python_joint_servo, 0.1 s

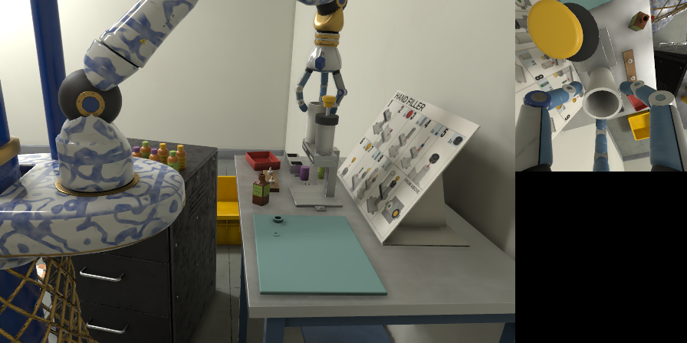R joints -15 35 13 70 -7 76 -102, 560 212 1035, -1 1 -100, -63 77 1, 63, tips 0 -40 147, 34 20 147, -34 20 146. Torso joints 518. Base. Camera 296 -801 1234, 11 93 -35, 99 -9 5
arm.servo_j([-0.259, 0.616, 0.228, 1.223, -0.125, 1.321, -1.781])
arm.gripper.move(0.063)
arm.move_thumb(0.000, -0.040, 0.147)
arm.move_index(0.034, 0.020, 0.147)
arm.move_middle(-0.034, 0.020, 0.146)
torso.move(0.518)
base.move(0.000, 0.000, 0.000)

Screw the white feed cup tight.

arm.servo_j([-0.197, 0.626, 0.333, 1.225, -0.189, 1.322, -2.229])
arm.gripper.move(0.060)
arm.move_thumb(0.000, -0.037, 0.147)
arm.move_index(0.031, 0.019, 0.147)
arm.move_middle(-0.032, 0.019, 0.146)
